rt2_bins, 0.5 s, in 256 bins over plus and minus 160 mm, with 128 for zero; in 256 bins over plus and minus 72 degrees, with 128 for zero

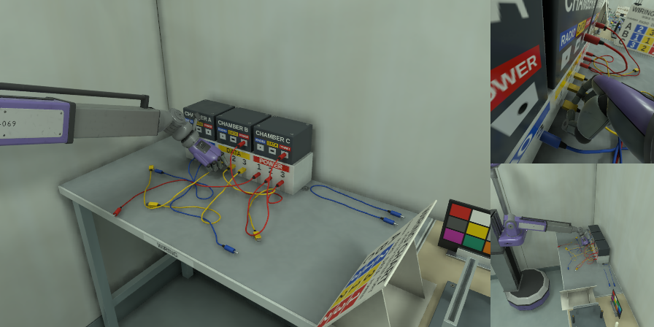R 855 73 787, 42 12 -90, 15 -99 -6, 0, tips 18 35 104, 19 60 103, 7 33 70, -8 29 64, -18 31 57. Base. Camera 71 -849 1423, 62 63 -46, 70 -71 -2

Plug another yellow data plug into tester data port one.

0 132 129 132 131 124 128 255 129 135 124 129 122 124 128 128 128 128 128 128 128 128 128 128 128 128
